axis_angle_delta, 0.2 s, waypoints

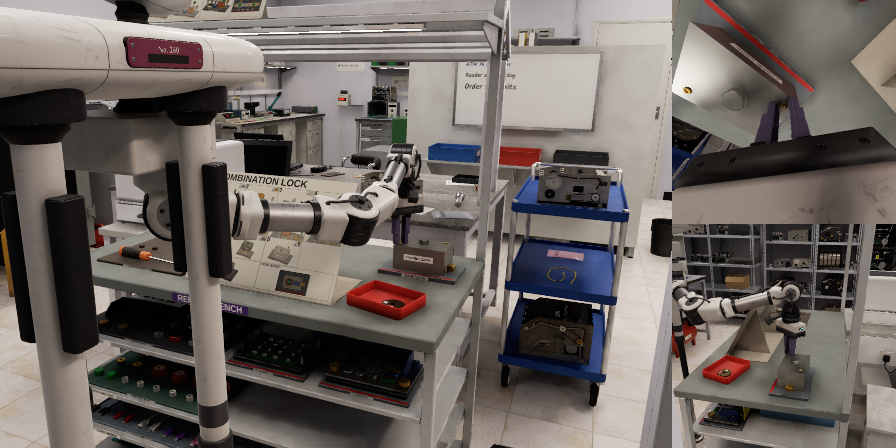R 846 -247 94, 0 -1 -100, -76 64 0, 16. Base. Camera -567 -669 514, 89 38 -25, 40 -92 1

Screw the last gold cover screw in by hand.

position: 0.0 0.0 0.0; rotation: 0.01 0.01 1.00 29.1; gripper: 2.3
base: 0.0 0.0 0.0
